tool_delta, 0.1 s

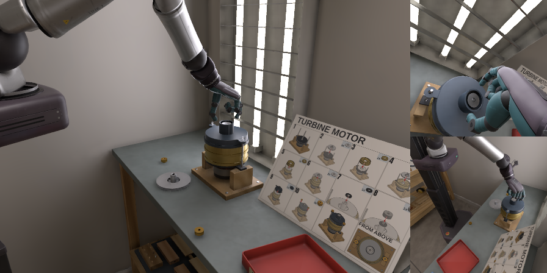R 68 334 1023, 0 100 0, 95 0 31, 43, tips 15 7 118, 15 86 120, 6 44 74, -10 40 66, -21 39 59. Base. Camera 572, 0 37 93, 100 1 0

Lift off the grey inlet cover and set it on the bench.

R498503532500500500499t500500500m500500500r500500500l500500500 B500500500
